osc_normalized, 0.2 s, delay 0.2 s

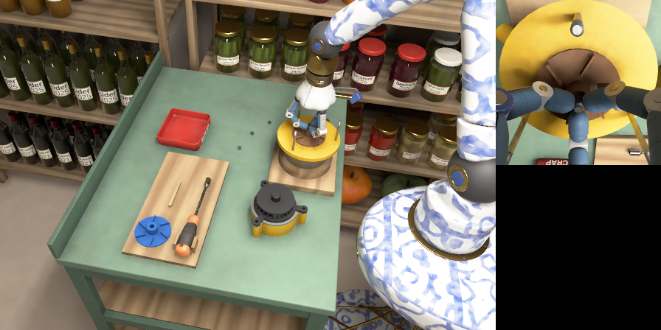R 362 -239 132, 0 0 -100, 50 86 0, 10, tips 0 -12 133, 11 7 133, -11 7 133. Base. Camera 386 595 879, 10 -67 -73, -98 -18 3

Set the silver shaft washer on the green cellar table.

[0.000, 0.000, 0.023, 0.000, 0.000, 0.000, 1.00, 0.000, 0.000, 0.000, 0.000, 0.000, 0.000, 0.000, 0.000, 0.000, 0.000, 0.000, 0.000]
